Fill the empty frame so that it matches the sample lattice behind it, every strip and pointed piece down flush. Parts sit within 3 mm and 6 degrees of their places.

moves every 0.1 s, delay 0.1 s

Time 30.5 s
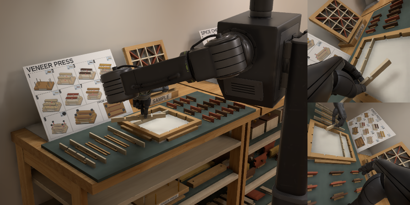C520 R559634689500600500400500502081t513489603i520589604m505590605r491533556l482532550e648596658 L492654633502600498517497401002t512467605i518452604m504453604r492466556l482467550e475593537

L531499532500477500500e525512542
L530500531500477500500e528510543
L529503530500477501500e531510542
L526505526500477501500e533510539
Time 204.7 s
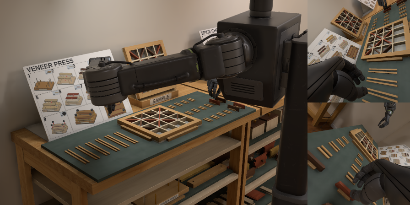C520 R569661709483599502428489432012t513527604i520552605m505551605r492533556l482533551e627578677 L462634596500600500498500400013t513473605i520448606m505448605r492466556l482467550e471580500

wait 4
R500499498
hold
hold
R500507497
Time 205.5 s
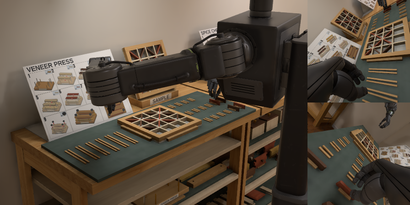C520 R570661709484599502428490431012t513527604i520552605m505551605r492533556l482533551e627578677 L462634596500600500498500400013t513473605i520448606m505448605r492466556l482467550e471580500

R499514497
R499516497
R499513499
hold
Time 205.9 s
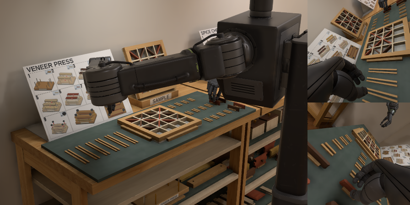C520 R569666709484599502428490431012t513527604i520552605m505551605r492533556l482533551e625581677 L462634596500600500498500400013t513473605i520448606m505448605r492466556l482467550e471580500

R501503499
hold
hold
hold
Rt500502501i499498500m499498500
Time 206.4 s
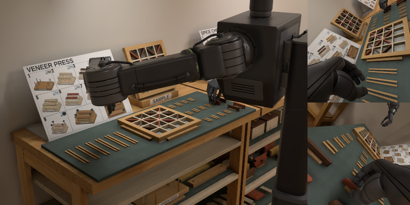C520 R569667709484599502428490431012t513527604i520552605m505551605r492533556l482533551e624582677 L462634596500600500498500400013t513473605i520448606m505448605r492466556l482467550e471580500

Rm499497499
Rt500503500i499498500m499497499
Rt500506499i499497499m499497499
Rt501506499i499497499m499497499
Ri499497499m500497499
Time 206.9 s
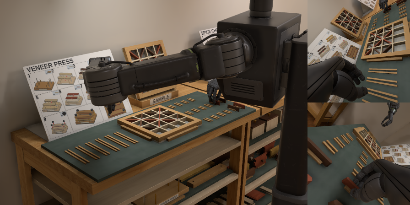C520 R569667709484599502428490431006t513530605i519549605m504548604r492533556l482533551e624582677 L462634596500600500498500400013t513473605i520448606m505448605r492466556l482467550e471580500

Rt500506499i499498500
Rt500508498m500497500
Ri499498500
Rt500509497i499497499
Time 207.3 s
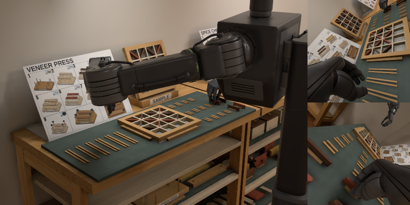C520 R569667709484599502428490431003t513531605i518547605m503547604r492533556l482533551e624582677 L462634596500600500498500400013t513473605i520448606m505448605r492466556l482467550e471580500

Ri500496499m501496498
Rt500509497i500495498
Rm501496498
hold
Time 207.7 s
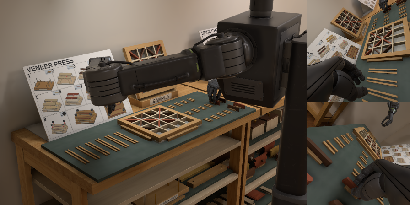C520 R569667709484599502428490431002t512531605i518546605m504546604r492533556l482533551e624582677 L462634596500600500498500400013t513473605i520448606m505448605r492466556l482467550e471580500

R500496498
R500492498
R499486497
R496481493500502500500
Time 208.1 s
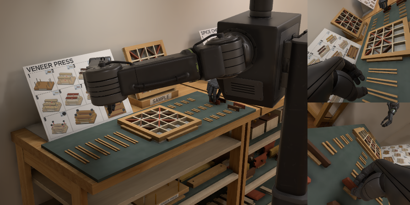C520 R569666709484599502428490431002t512531605i518546604m504546604r492533556l482533551e625581677 L462634596500600500498500400013t513473605i520448606m505448605r492466556l482467550e471580500

R491478486501505500500
R485476477501508500500
R477478466502510500500
R470483456502512500500
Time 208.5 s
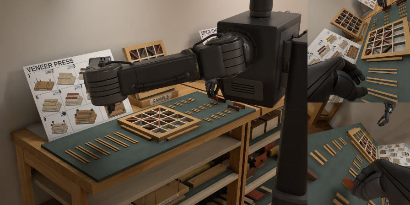C520 R565659704485599504424491436002t512531605i518546604m504546604r492533556l482533551e629576676 L462634596500600500498500400013t513473605i520448606m505448605r492466556l482467550e471580500

R465489449502512500500
R462494446501512500500
R461497445501512500500
R461498445502512500500
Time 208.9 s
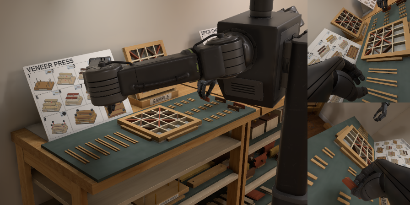C520 R554656687487599509415494447002t512531605i517546604m504546604r492533556l482533551e634571675 L462634596500600500498500400013t513473605i520448606m505448605r492466556l482467550e471580500

R462498445502512501500
R462498445501511501500
R462498445501511501500e477520508
R462498446502512501500
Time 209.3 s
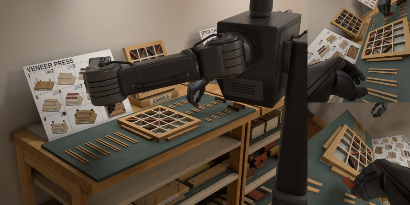C520 R541656669490599513409496459002t512531605i517546604m504546604r492533556l482533551e630574676 L462634596500600500498500400013t513473605i520448606m505448605r492466556l482467550e471580500

R461497447503513502500
R460498447503513502500
R460498447502513502500
R461498447502513501500
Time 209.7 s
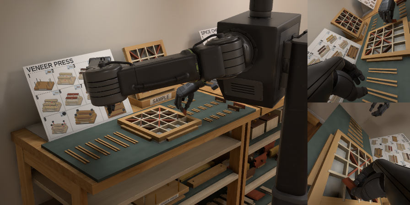C520 R527656651491598517404496472002t512531605i517546604m504546604r492533556l482533551e619585678 L461634596500600500498500400013t513473605i520448606m505448605r492466556l482467550e471580500

R462498447502513500500
R462500447502512500500
R464502448502512500500e439545476
R468506453503512500500e443540472
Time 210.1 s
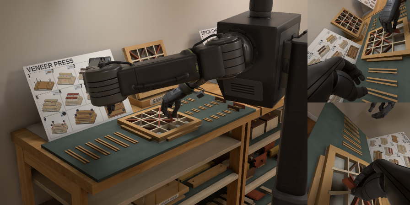C520 R514656633494598520401497487002t512531605i517546604m504546604r492533556l482533551e601602675 L461634596500600500498500400013t513473605i520448606m505448605r492466556l482467550e471580500

R474507461503511500500e452532472
R481507472502509500500
R489505482501506500500
hold
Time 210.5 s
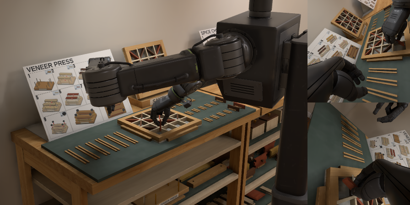C520 R505658620497597523400497500002t512531605i517546604m504546604r492533556l482533551e584614666 L461634596500600500498500400013t513473605i520448606m505448605r492466556l482467550e471580500

hold
hold
R501500500
hold
hold
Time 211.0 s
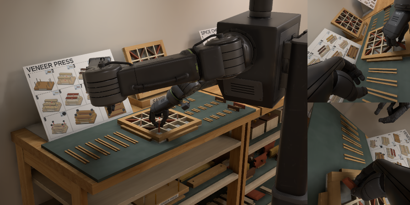C520 R504659619498597523400497501002t512531605i517546604m504546604r492533556l482533551e582616664 L461634596500600500498500400013t513473605i520448606m505448605r492466556l482467550e471580500

hold
hold
R502499501
hold
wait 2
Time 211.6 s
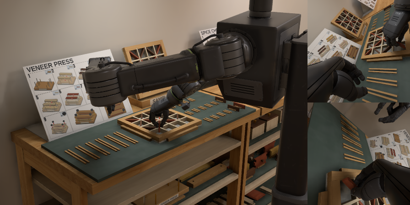C520 R504659619498597523400497501002t512531605i517546604m504546604r492533556l482533551e582616664 L461634596500600500498500400013t513473605i520448606m505448605r492466556l482467550e471580500

R501502500501500502500
R501504500502499503500
R501506500
R501505500
R502505499
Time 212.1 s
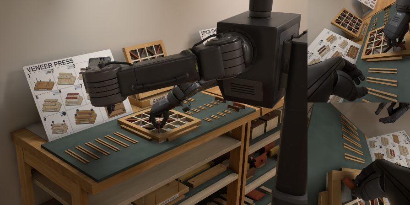C520 R504660620495597524400495500002t512531605i517546604m504546604r492533556l482533551e583616664 L461634596500600500498500400013t513473605i520448606m505448605r492466556l482467550e471580500

R502505498
R501504498
R501504499
R500504500499500500500
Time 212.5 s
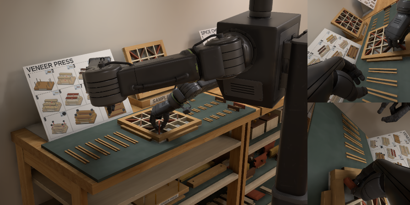C520 R504662619495597525400495500002t512531605i517546604m504546604r492533556l482533551e583617663 L461634596500600500498500400013t513473605i520448606m505448605r492466556l482467550e471580500

R500504500497500500500
R501505501495500500500
R501506502494500501500
R501507502494500501500
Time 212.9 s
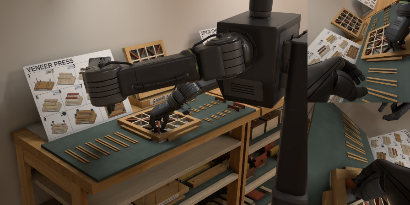C520 R504663619495597522400495500002t512531605i517546604m504546604r492533556l482533551e584617663 L461634596500600500498500400013t513473605i520448606m505448605r492466556l482467550e471580500

R501506501495500501500
R501504501
R501502501498500500500
hold
